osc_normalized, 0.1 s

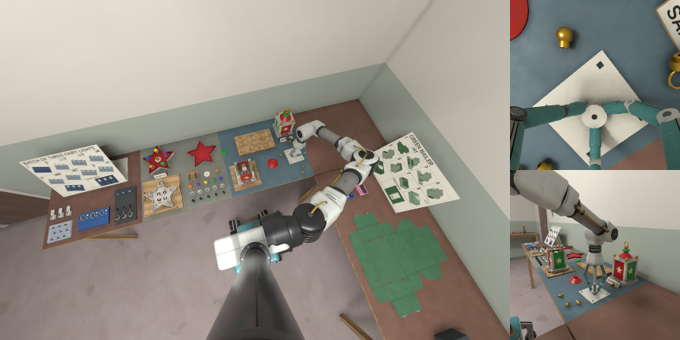R 493 -454 17, 0 -1 -100, 41 -91 1, 25, tips 0 -19 199, 15 9 199, -17 11 199. Base. Camera 37 -27 1142, 35 -9 -93, -28 -96 -1

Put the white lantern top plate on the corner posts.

[-0.001, 0.020, 0.087, 0.002, 0.002, 0.014, 0.88, 0.000, 0.000, 0.000, 0.000, 0.000, 0.000, 0.000, 0.000, 0.000, 0.000, 0.000, 0.000]
